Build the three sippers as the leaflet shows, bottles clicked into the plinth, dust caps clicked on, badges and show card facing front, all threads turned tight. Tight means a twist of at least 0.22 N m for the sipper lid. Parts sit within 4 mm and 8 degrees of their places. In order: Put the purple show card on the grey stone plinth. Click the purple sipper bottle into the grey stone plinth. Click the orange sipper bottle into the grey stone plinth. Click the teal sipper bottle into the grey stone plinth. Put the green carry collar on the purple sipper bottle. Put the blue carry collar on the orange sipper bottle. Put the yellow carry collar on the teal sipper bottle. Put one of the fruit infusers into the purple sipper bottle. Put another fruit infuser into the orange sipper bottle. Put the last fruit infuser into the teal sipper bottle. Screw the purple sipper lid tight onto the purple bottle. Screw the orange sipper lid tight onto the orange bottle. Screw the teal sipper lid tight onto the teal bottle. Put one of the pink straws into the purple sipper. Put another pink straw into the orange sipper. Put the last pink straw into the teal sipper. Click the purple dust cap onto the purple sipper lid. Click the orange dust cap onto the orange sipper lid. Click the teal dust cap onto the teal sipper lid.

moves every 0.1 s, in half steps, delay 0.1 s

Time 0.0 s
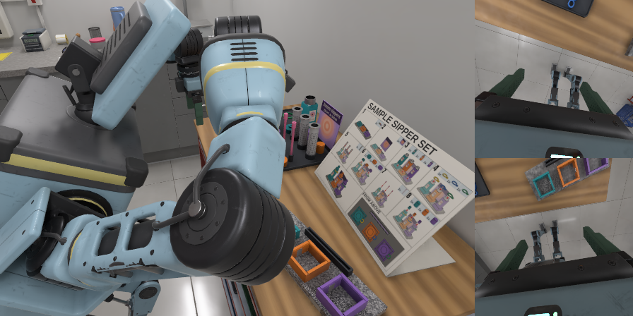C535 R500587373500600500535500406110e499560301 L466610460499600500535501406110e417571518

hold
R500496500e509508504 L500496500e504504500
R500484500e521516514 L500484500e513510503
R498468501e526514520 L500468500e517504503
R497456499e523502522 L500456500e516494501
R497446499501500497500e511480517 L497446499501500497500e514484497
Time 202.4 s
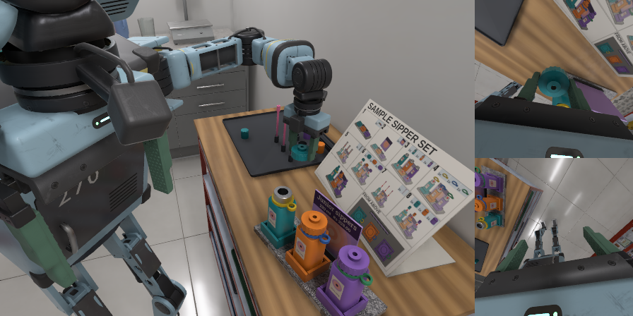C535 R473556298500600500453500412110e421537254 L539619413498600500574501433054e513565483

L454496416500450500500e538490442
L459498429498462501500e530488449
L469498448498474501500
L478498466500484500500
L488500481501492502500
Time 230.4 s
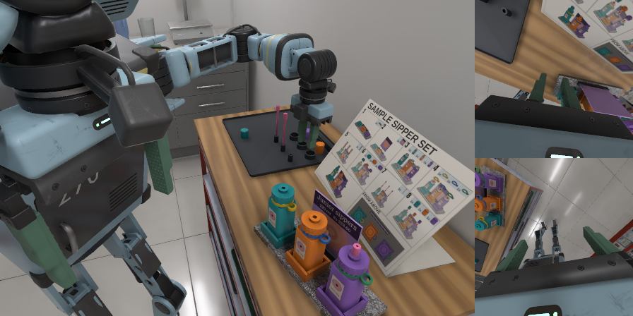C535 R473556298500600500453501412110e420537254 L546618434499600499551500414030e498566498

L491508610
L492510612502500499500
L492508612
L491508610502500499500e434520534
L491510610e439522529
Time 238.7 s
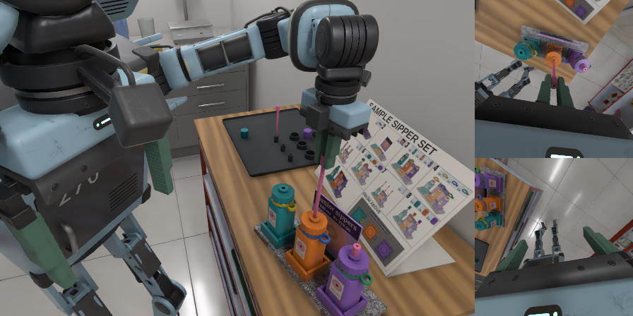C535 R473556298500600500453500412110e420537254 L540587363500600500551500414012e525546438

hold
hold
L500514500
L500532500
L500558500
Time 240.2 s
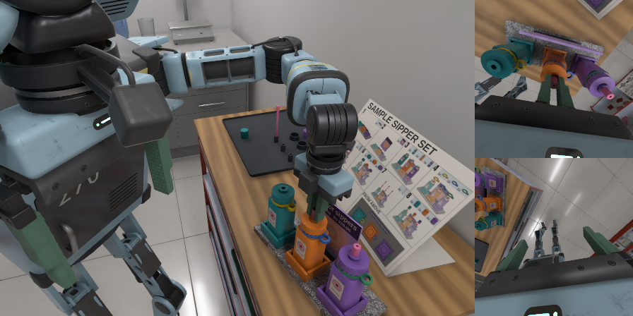C535 R473556298500600500453500412110e420537254 L540621363500600500551500414012e528561439

hold
hold
L500504500500500500514
hold
hold
hold
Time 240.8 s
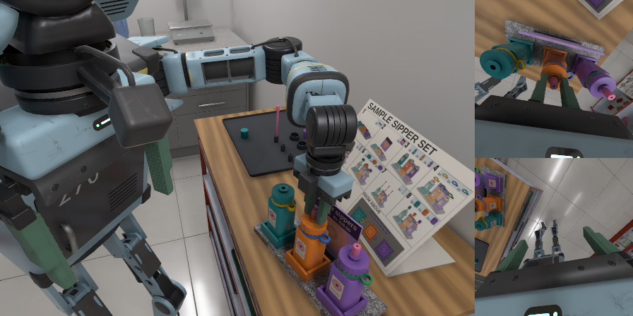C535 R473556298500600500453500412110e420537254 L540622363500600500551500414026e528561439

hold
hold
L500486500
L501472502
L501464506
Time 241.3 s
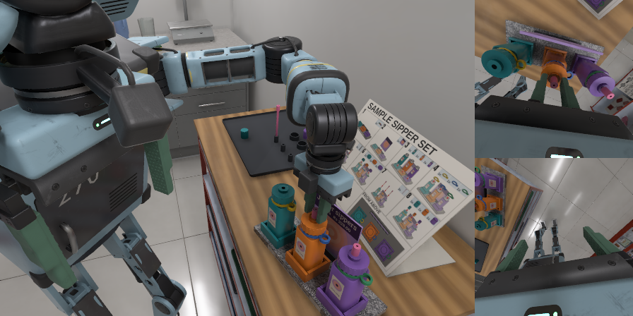C535 R473556298500600500453500412110e420537254 L540618364500600500551500414026e528560440

L499462516500500500504
L497466547
L498476580e487488576
L498492602e480496596
L497502612e472506602
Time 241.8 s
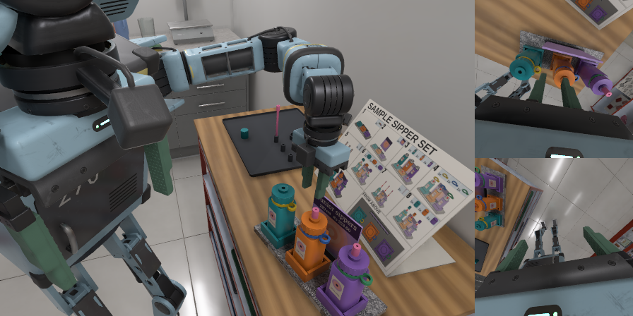C535 R473556298500600501453501412110e421537254 L539612379500600499551499414030e525557455

L496508615e464512604
L498512614e456514603
L498510614
L499508615
L498508614
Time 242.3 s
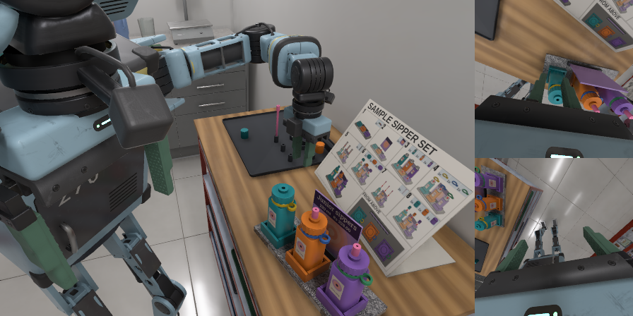C535 R473556298500600500453501412110e420537254 L539614409500600499551499414030e513561482

L498510614
L498510614
L498510614
L498510614
L498508614
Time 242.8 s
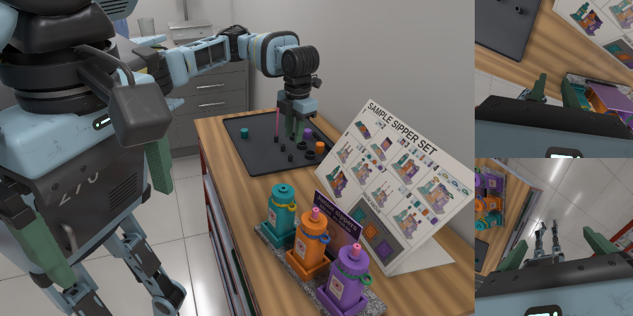C535 R473556298500600500453501412110e420537254 L538617443500600499551499414030e493567502

L498508614502498499500
L498510614e426520540
L498510614e430526534
L498510614e434520525
L498508614e438512520
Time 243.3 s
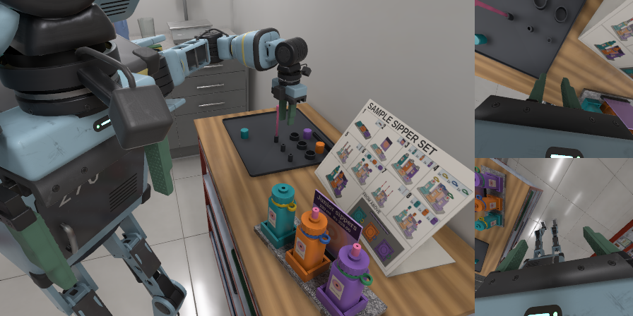C535 R473555298500600500453501412110e420536254 L537619473500600499551499414030e473572512

Re500500500 L496512615e447510516
L498506614502500499500e456510511
L499506613e460506509
L497512603
L499506586
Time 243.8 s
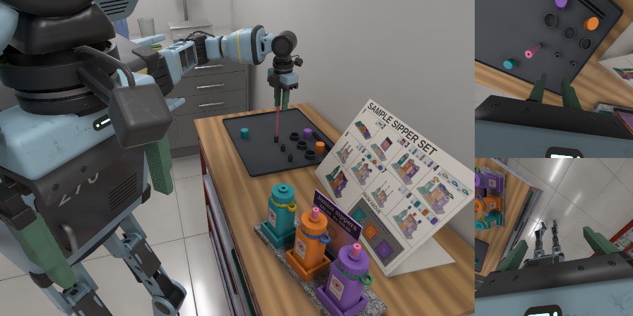C535 R473556298500600500453500412110e421537254 L536622502500600499551500414030e461574515

L499504564
L500504543
L501502524
L499500512
L500500504
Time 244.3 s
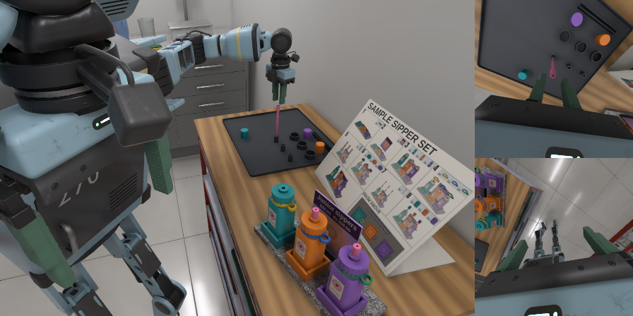C535 R473556298500600500453500412110e420537254 L536622511500600500551500414030e460573516

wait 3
L500500500
hold
hold
L500510500
L499520498
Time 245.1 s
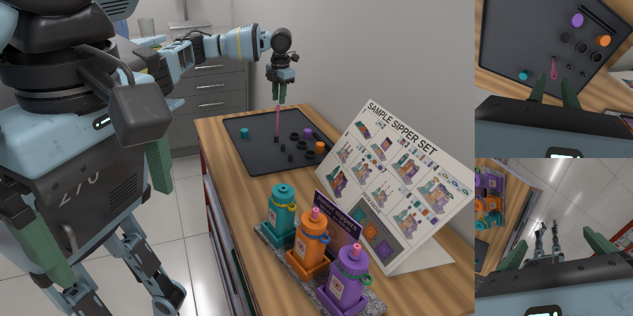C535 R473556298500600500453500412110e420537254 L536624511500600500551500414030e460573516

L499530498
L500532500e496508500
L501528502e502512499
L500520500e500502500
L500512500
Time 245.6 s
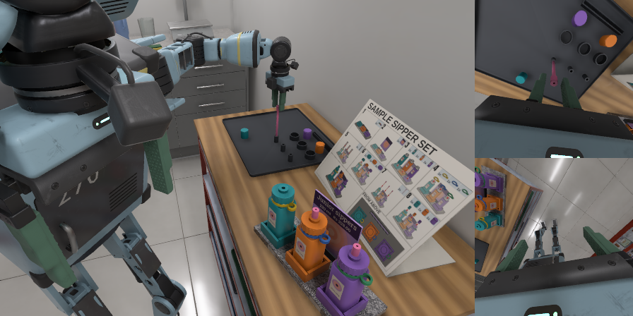C535 R473556298500600500453500412110e420537254 L536630511500600500551500414030e459575516

L500506500
hold
hold
L500500500500500500470
hold
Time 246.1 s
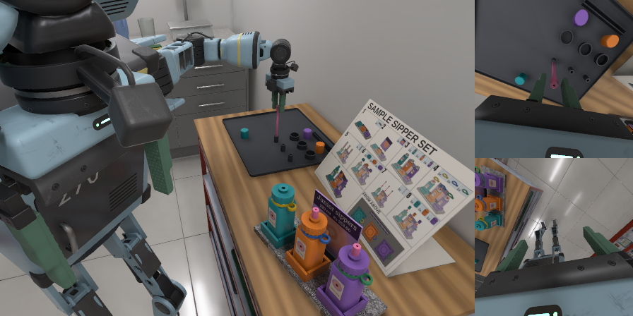C535 R473556298500600500453500412110e420537254 L536631511500600500551500414026e459574516

hold
hold
hold
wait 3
L500488500
L500476500
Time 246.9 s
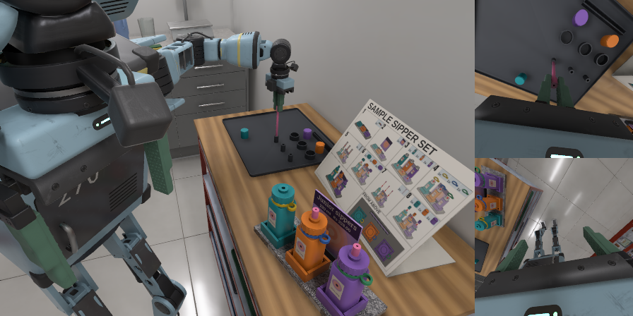C535 R473556298500600500453500412110e420537254 L536630511500600500551500414012e459574516

L500466500
L499462498
L500458491
L499454480e506500499
L496452453e508504498
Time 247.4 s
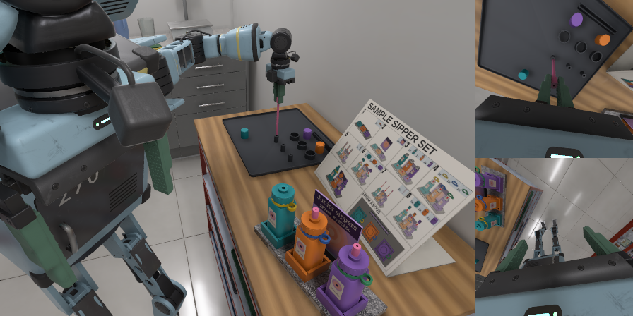C535 R473556298500600500453500412110e420537254 L536618508500600500551500414012e460573516

L493452425e514500497
L492458405e521496496
L493464398e529492494
L492468396e532494493
L491468395e542496490
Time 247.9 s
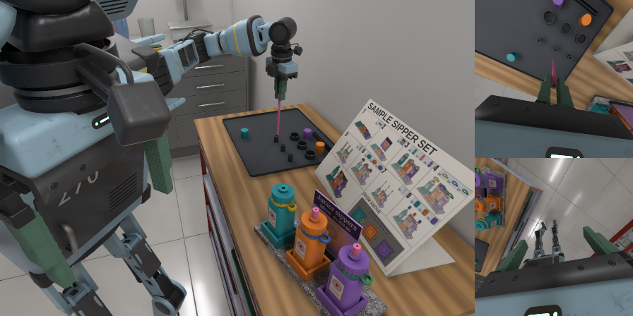C535 R473556298500600500453500412110e421537254 L534608482500600501551501414012e465572515

L489468395498502501500
L489464395496502497500
L485472396494500496500
L484466394490500494500
L482464395488500495500
